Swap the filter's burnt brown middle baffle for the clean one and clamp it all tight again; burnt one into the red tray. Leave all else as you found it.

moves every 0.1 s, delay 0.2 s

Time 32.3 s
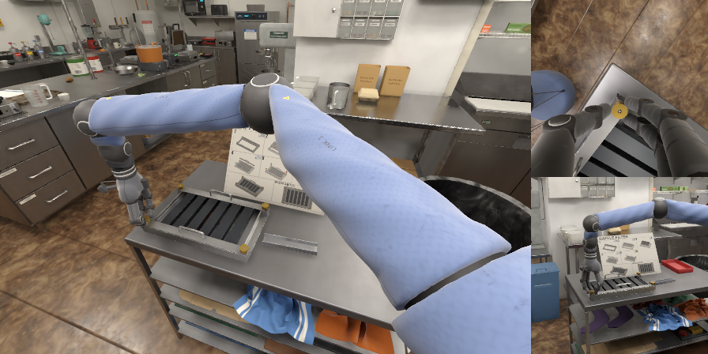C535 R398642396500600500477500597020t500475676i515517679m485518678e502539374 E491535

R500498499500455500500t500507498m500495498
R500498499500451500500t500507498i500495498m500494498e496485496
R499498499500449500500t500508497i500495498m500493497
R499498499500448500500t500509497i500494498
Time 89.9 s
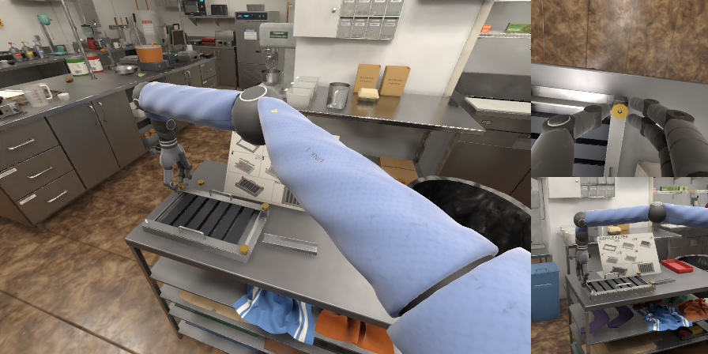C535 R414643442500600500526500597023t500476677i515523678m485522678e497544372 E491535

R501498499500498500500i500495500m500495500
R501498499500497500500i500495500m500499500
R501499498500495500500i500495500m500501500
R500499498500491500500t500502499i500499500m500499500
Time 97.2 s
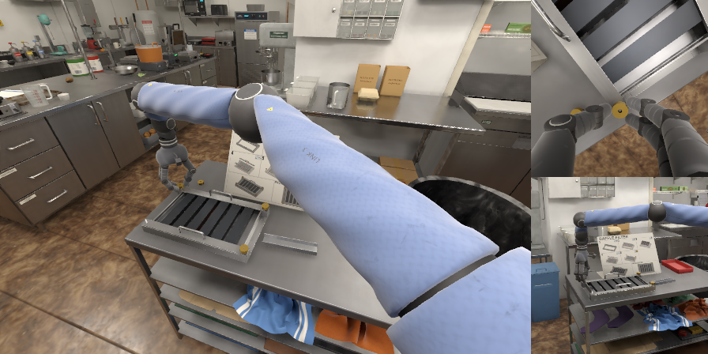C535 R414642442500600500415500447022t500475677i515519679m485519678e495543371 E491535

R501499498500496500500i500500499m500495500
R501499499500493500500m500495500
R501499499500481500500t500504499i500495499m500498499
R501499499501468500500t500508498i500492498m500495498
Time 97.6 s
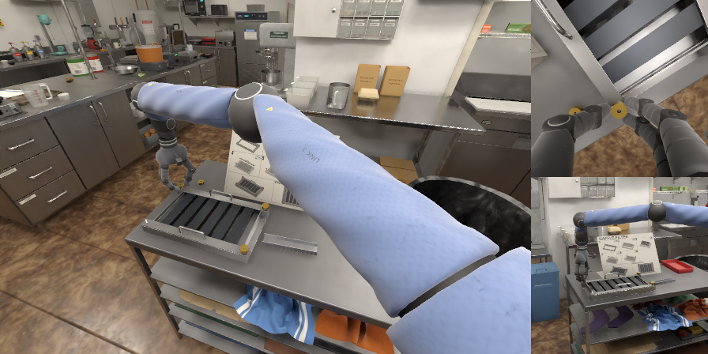C535 R414642442500600499419500441020t500474677i515518678m485515679e496543371 E491535

R501499498501457500500t500512496i500488496m500493496
R501498498500449500500
R500498498500446499500t500510497i500489497m500492497
R500498498500445499500
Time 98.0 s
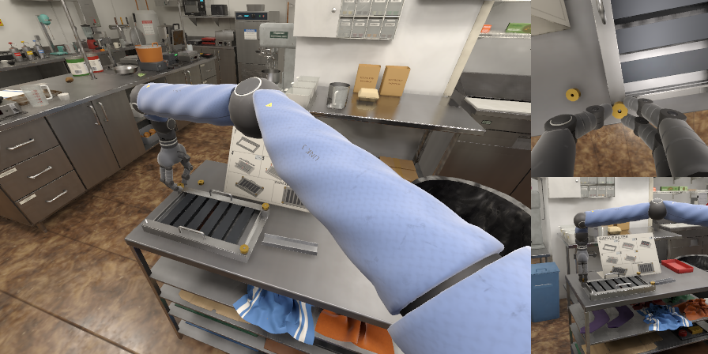C535 R414642442500600500464500407014t500478676i515515678m485513677e496539371 E491535

R500498498500446500500
R501498499500446500500i500490496
R501498499501445500500
R500498499501446500500
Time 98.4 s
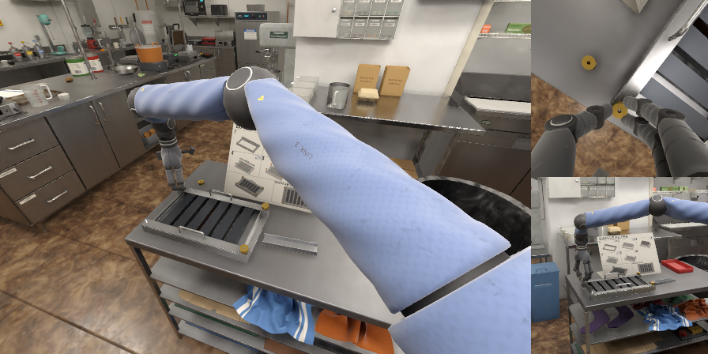C535 R414642442500600499541499409013t500478676i515515679m485513677e494533369 E491535

R501498499500446500500
R500498499500445500500e493484492
R500498499500446500500
R500498499500446500500
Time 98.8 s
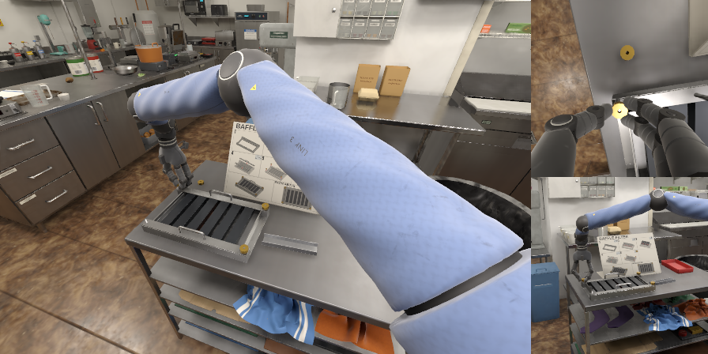C535 R413642442501600500594499465013t500478676i515515678m485513677e493525367 E491535

R500498499500446501500
R500498499500446501500
R500498499500447500500
R500498498500449500500
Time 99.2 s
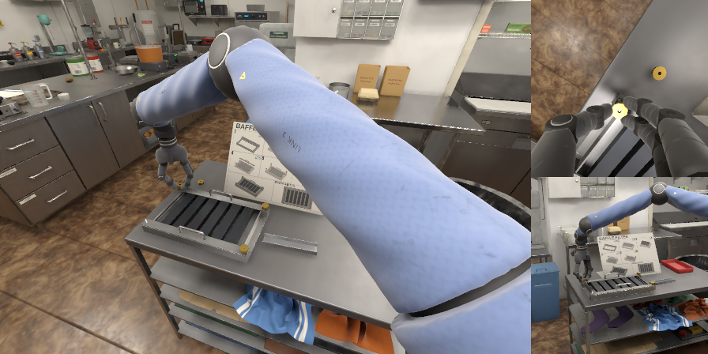C535 R413642442500600500595500531013t500478676i515515678m485513677e491519364 E491535

R500498498500456501500
R500497499500465501500
R500496499500475500500
R500496498500483500500
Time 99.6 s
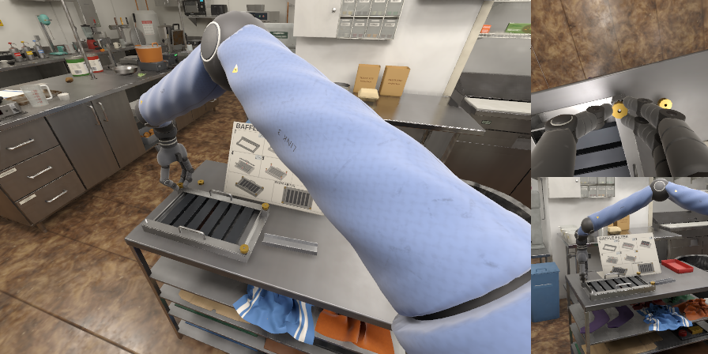C535 R413642442500600500549500587013t500478676i515515678m485513677e489514361 E491535

R500496498500491500500
R500497499500496500500
hold
hold
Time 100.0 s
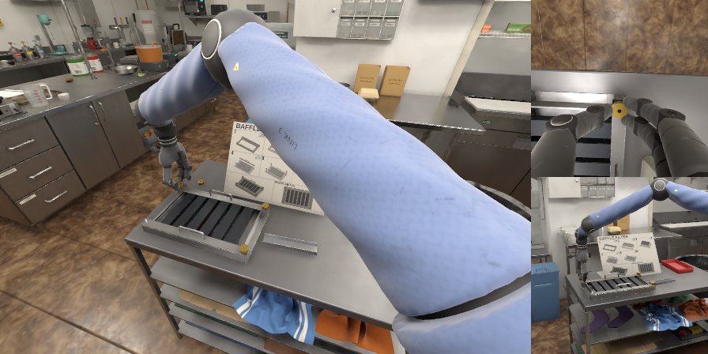C535 R413641442500600500534500594013t500478676i515515678m485513677e489513361 E491535

R500492498
R500486499500502500500
R503485502500510500500e503506504
R507490506500520500500e506518510
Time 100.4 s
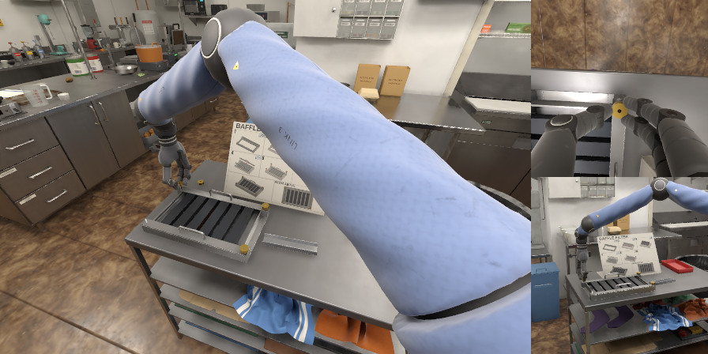C535 R413639442500600500534500594013t500478676i515515678m485513677e490511361 E491535

R513496512500534500500e509526514
R517498517500545500500e508530514
R519499519500552500500t500510496m500494498e506532513
R520499519500555500500
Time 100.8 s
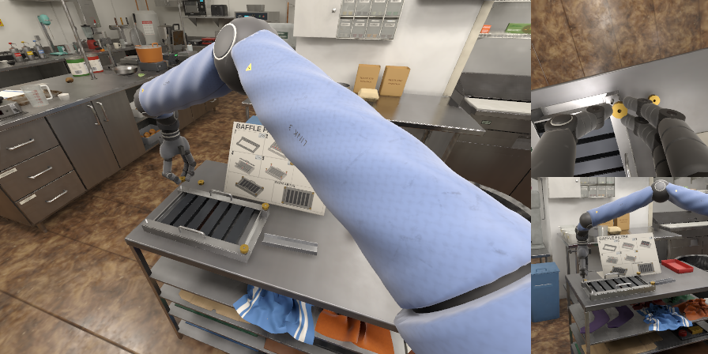C535 R418636447500600500571500570013t500478676i515515678m485513677e495518366 E491535

R520498519500554500500
R520498519500555499500
R520499519500554499500
R520500519501555499500
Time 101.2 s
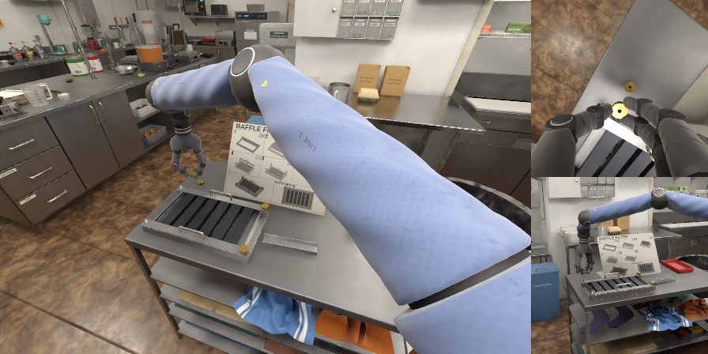C535 R425636455499600500600501508013t500478676i515515678m485513678e498526370 E491535

R521500519501555500500
R520503517500554500500
R518514514500546500500e475542491
R512525509500537499500e482533494
